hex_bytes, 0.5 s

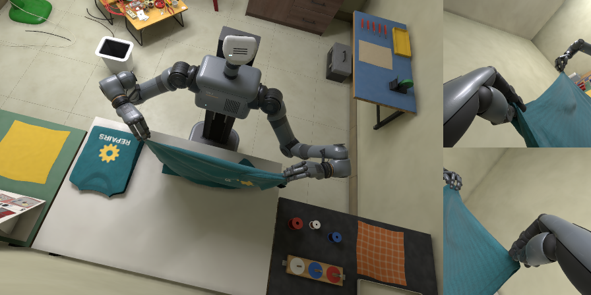R -180 894 407, 40 74 -55, 43 -68 -60, 0, tips 14 48 123, 24 51 125, 6 54 128, -13 48 121. L 380 902 279, -80 58 -14, 57 82 9, 0, tips 7 -47 120, 23 -43 122, 6 -58 129, -13 -47 121. Base. Camera 1324, 12 92 38, 99 -13 0

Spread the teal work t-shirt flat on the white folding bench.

6C07AEA0189C74E8CCFFB8008008008008008008008008008008008006908F395E7C67C97E0FFF800800800800800800800800800800800800800800800
